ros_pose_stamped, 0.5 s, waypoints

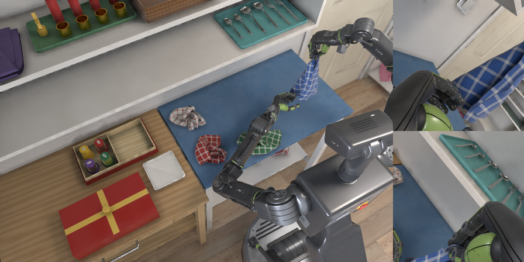R 487 -214 1254, 10 5 -99, 90 42 11, 0, tips 13 38 125, 21 51 126, 4 50 126, -12 47 121, -28 49 109. L 452 -159 1031, -26 -96 -13, -96 27 0, 34, tips 15 -22 124, 21 -71 126, 4 -71 125, -12 -72 122, -27 -74 109. Base. Camera -179 608 2206, 50 -21 -84, -45 -89 -4
right_pose: {position: {x: 0.4868, y: -0.2143, z: 1.2545}, orientation: {x: 0.536, y: 0.843, z: 0.047, w: 0.030}}
right_gripper: {position: 0.0000}
right_thumb: {thumb_x: 0.0128, thumb_y: 0.0382, thumb_z: 0.1250}
right_index: {index_x: 0.0207, index_y: 0.0512, index_z: 0.1259}
right_middle: {middle_x: 0.0035, middle_y: 0.0498, middle_z: 0.1261}
right_ring: {ring_x: -0.0121, ring_y: 0.0471, ring_z: 0.1214}
right_little: {little_x: -0.0276, little_y: 0.0493, little_z: 0.1093}
left_pose: {position: {x: 0.4520, y: -0.1587, z: 1.0306}, orientation: {x: 0.454, y: -0.599, z: 0.401, w: 0.524}}
left_gripper: {position: 0.0337}
left_thumb: {thumb_x: 0.0153, thumb_y: -0.0224, thumb_z: 0.1240}
left_index: {index_x: 0.0210, index_y: -0.0714, index_z: 0.1256}
left_middle: {middle_x: 0.0041, middle_y: -0.0708, middle_z: 0.1249}
left_ring: {ring_x: -0.0124, ring_y: -0.0717, ring_z: 0.1216}
left_little: {little_x: -0.0274, little_y: -0.0741, little_z: 0.1091}
base: {forward: 0.0000, left: 0.0000, turn_left: 0.000}

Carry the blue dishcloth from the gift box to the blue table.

right_pose: {position: {x: 0.4868, y: -0.2144, z: 1.2545}, orientation: {x: 0.536, y: 0.843, z: 0.047, w: 0.031}}
right_thumb: {thumb_x: 0.0162, thumb_y: 0.0564, thumb_z: 0.1185}
right_index: {index_x: 0.0198, index_y: 0.0403, index_z: 0.1221}
right_middle: {middle_x: 0.0041, middle_y: 0.0448, middle_z: 0.1234}
right_ring: {ring_x: -0.0121, ring_y: 0.0470, ring_z: 0.1214}
right_little: {little_x: -0.0275, little_y: 0.0500, little_z: 0.1093}
left_pose: {position: {x: 0.4454, y: -0.1862, z: 1.0281}, orientation: {x: 0.454, y: -0.599, z: 0.401, w: 0.523}}
left_gripper: {position: 0.0340}
left_thumb: {thumb_x: 0.0155, thumb_y: -0.0221, thumb_z: 0.1241}
left_index: {index_x: 0.0209, index_y: -0.0713, index_z: 0.1252}
left_ring: {ring_x: -0.0124, ring_y: -0.0716, ring_z: 0.1217}
left_little: {little_x: -0.0273, little_y: -0.0743, little_z: 0.1091}
base: {forward: 0.0000, left: -0.0001, turn_left: 0.000}
